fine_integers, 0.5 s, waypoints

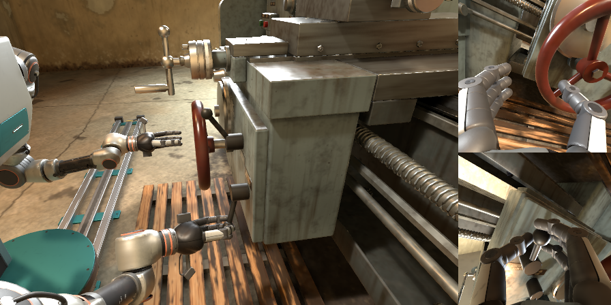R 640 -128 474, 92 34 -21, -40 76 -51, 24, tips 0 -11 141, 23 8 143, 0 30 148, -23 17 146. L 509 320 525, 100 0 0, 0 -95 31, 76, tips 0 48 145, 23 -44 147, 0 -45 147, -23 -45 147. Camera 572 -659 989, 12 87 -48, 99 -15 -2
63969,-12824,47355,-7777,16044,-1448,2358,0,-1084,14068,2303,830,14278,0,3043,14822,-2303,1703,14562,50913,32009,52483,20569,3235,20511,7551,0,4821,14516,2303,-4444,14701,0,-4500,14697,-2303,-4470,14673

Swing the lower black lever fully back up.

63965,-15457,49555,-9578,15122,-3122,902,0,-824,14002,2303,1155,14400,0,1035,14344,-2303,1037,14353,48431,32995,52483,20635,3156,20576,7541,0,4721,14516,2303,-4528,14694,0,-4620,14700,-2303,-4602,14686
